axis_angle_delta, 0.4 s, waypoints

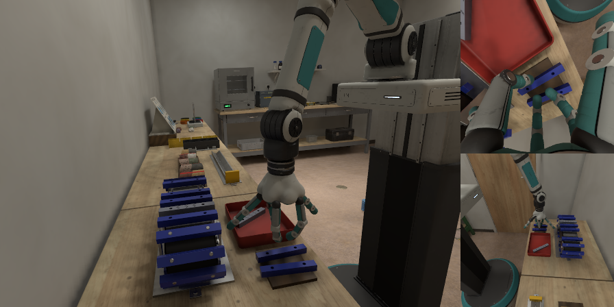R 531 213 69, 0 0 -100, 0 100 0, 31, tips 0 -23 146, 112 -37 129, 14 19 146, -14 19 146, -112 -36 130. Base. Camera 763 703 407, -23 -94 -26, -97 25 -4

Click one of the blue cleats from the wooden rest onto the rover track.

position: 0.0 1.3 -2.1; rotation: 0.10 0.10 -0.99 0.5; thumb: 0.0 0.1 0.0; index: 0.0 0.0 0.0; middle: -0.1 0.0 0.0; ring: 0.1 0.0 0.0; little: 0.0 0.0 0.0
base: 0.0 0.0 0.0
